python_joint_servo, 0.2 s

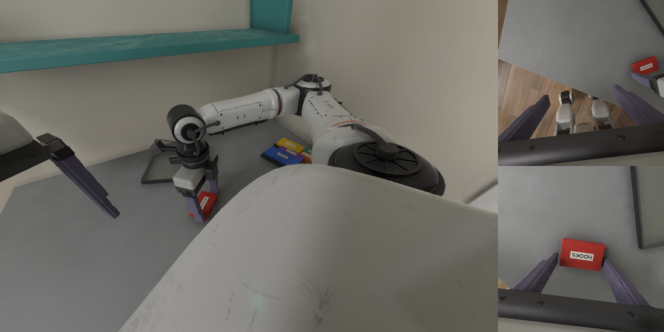R joints 82 69 -85 126 -94 90 44, 359 -282 29, 0 0 -100, 22 -98 0, 91. L joints 110 7 -79 90 -70 102 -92, 371 -34 225, 0 0 -100, 0 -100 0, 128. Torso joints 331. Base. Head -62 43. Camera 109 -73 456, 35 -65 -68, -88 -47 0
right.servo_j([1.431, 1.200, -1.480, 2.198, -1.633, 1.568, 0.772])
right.gripper.move(0.091)
left.servo_j([1.915, 0.114, -1.387, 1.575, -1.220, 1.781, -1.611])
left.gripper.move(0.128)
torso.move(0.331)
base.move(0.000, 0.000, 0.000)
head.move(-1.079, 0.746)

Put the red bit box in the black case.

right.gripper.move(0.075)
